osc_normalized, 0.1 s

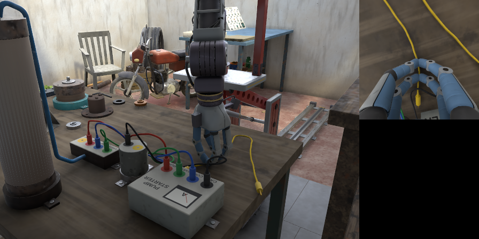R 815 352 16, -9 2 -100, 27 96 0, 0, tips 19 -5 146, 18 4 146, -18 5 146, -18 -5 146. Camera 1405 703 395, -73 -57 -38, -61 80 -1

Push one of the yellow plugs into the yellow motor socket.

[0.009, 0.050, 0.000, 0.000, 0.002, -0.032, 1.00, 0.000, 0.000, 0.000, 0.000, 0.000, 0.000, 0.000, 0.000, 0.000, 0.000, 0.000, 0.000]
